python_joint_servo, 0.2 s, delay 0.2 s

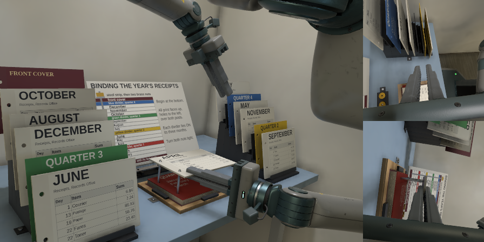R joints -7 12 -66 111 -83 -45 -11, 412 110 85, 93 37 0, 0 0 100, 4. L joints 99 22 -103 101 -60 52 -10, 530 -80 279, -21 -53 -82, -94 -13 32, 14. Torso joints 743. Base. Camera -177 580 383, 80 -57 -21, -56 -82 10
right.servo_j([-0.114, 0.202, -1.150, 1.937, -1.456, -0.783, -0.190])
right.gripper.move(0.004)
left.servo_j([1.723, 0.390, -1.795, 1.764, -1.049, 0.902, -0.179])
left.gripper.move(0.014)
torso.move(0.743)
base.move(0.000, 0.000, 0.000)

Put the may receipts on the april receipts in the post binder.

right.servo_j([-0.105, 0.207, -1.162, 1.934, -1.457, -0.794, -0.185])
right.gripper.move(0.000)
left.servo_j([1.684, 0.184, -1.756, 1.487, -1.055, 0.857, -0.238])
